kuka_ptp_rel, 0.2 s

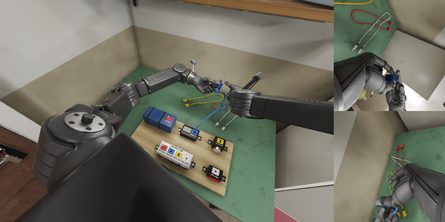R joints 104 8 -119 97 -144 54 41, 597 107 266, 60 77 -22, 49 -57 -66, 21, tips 12 16 105, 13 62 106, 6 37 62, -8 34 55, -18 32 50. L joints 47 40 -46 65 141 -66 71, 594 151 252, -3 -88 48, -33 46 82, 2, tips 8 -29 103, 20 -48 105, 5 -38 53, -9 -36 47, -18 -36 42. Torso joints 773. Base. Head 40 53. Camera 111 49 635, 45 39 -80, 65 -76 0

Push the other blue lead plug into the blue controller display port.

R: PTP_REL {A1 0.52, A2 -1.01, A3 -0.11, A4 0.53, A5 -0.01, A6 1.33, A7 -0.35}
L: PTP_REL {A1 -0.75, A2 -0.09, A3 -0.80, A4 -0.75, A5 4.49, A6 -1.39, A7 3.89}
L: GRIP(0.0)
